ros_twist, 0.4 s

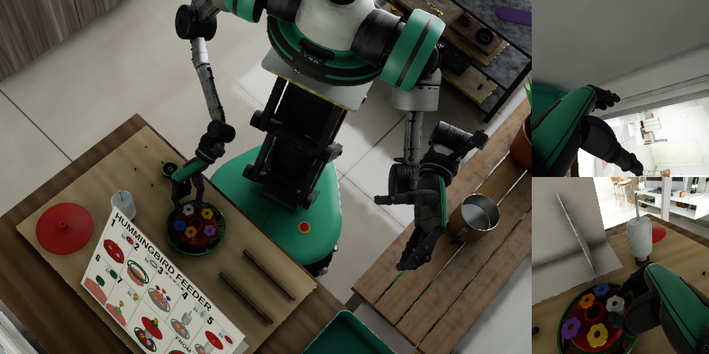R 449 -136 76, 59 45 -67, 59 -80 -1, 14, tips 15 26 124, 15 66 125, 7 45 62, -10 42 56, -22 42 51. L 530 322 673, 83 -55 10, -55 -78 31, 96, tips 15 12 123, 21 -106 124, 4 -106 125, -13 -107 122, -28 -104 102. Base. Camera 1011 224 1628, -43 -13 -89, -47 88 10

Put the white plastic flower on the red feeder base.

right_twist: {linear: {x: 0.000, y: 0.000, z: -0.012}, angular: {x: 0.00, y: 0.00, z: 0.00}}
right_gripper: {position: 0.000}
right_thumb: {thumb_x: 0.000, thumb_y: 0.000, thumb_z: 0.000}
right_index: {index_x: 0.000, index_y: 0.000, index_z: 0.000}
right_middle: {middle_x: 0.000, middle_y: 0.000, middle_z: 0.000}
right_ring: {ring_x: 0.000, ring_y: 0.000, ring_z: 0.000}
right_little: {little_x: 0.000, little_y: 0.000, little_z: 0.000}
left_twist: {linear: {x: 0.000, y: 0.000, z: 0.000}, angular: {x: 0.00, y: 0.00, z: 0.00}}
left_gripper: {position: 0.096}
left_thumb: {thumb_x: 0.000, thumb_y: 0.000, thumb_z: 0.000}
left_index: {index_x: 0.000, index_y: 0.000, index_z: 0.000}
left_middle: {middle_x: 0.000, middle_y: 0.000, middle_z: 0.000}
left_ring: {ring_x: 0.000, ring_y: 0.000, ring_z: 0.000}
left_little: {little_x: 0.000, little_y: 0.000, little_z: 0.000}
cmd_vel: {linear: {x: 0.000, y: 0.000}, angular: {z: 0.000}}
